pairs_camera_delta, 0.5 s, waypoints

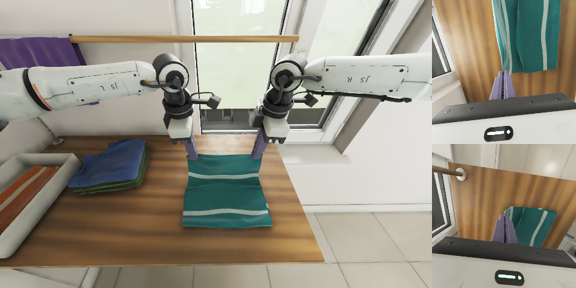R 128 31 519, -7 67 73, 1 74 -68, 3. L -72 33 516, 8 67 74, 2 74 -68, 3. Base. Head 0 42. Camera 467, 0 -74 -67

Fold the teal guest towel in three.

R: position x=+1 y=+28 z=-53 rotation rx=+4.4 ry=+0.0 rz=+0.1 grip=-3 | L: position x=+1 y=+28 z=-53 rotation rx=+4.6 ry=-0.5 rz=-0.1 grip=-3 | base forward=+0 left=+0 turn_left=+0.0 | head pan=-0.1 tilt=-0.1
